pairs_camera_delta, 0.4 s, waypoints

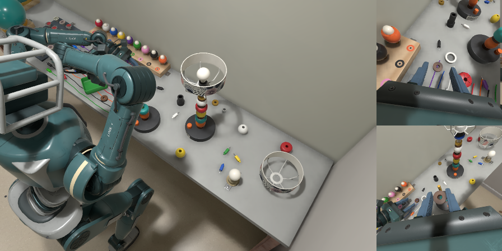R -220 -167 964, 67 17 72, 33 80 -50, 31. L -239 -237 1278, 65 62 44, -42 77 -47, 53. Base. Camera 1026, -1 -53 -85

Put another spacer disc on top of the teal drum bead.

R: position x=+32 y=-8 z=+7 rotation rx=-0.1 ry=-0.1 rz=-0.1 grip=-6 | L: position x=+0 y=+0 z=+0
